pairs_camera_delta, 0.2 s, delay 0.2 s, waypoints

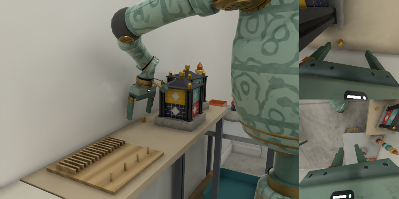R 500 -287 1149, -1 97 26, -94 -9 32, 34. L -41 55 1121, -16 91 37, -62 20 -76, 106. Base. Camera 379, 0 -97 -25

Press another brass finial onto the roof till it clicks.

R: position x=+0 y=+0 z=+1 rotation rx=-0.4 ry=+0.0 rz=-0.2 | L: position x=-1 y=+1 z=-6 rotation rx=-0.5 ry=-3.5 rz=-0.8 | base forward=+0 left=+0 turn_left=+0.0
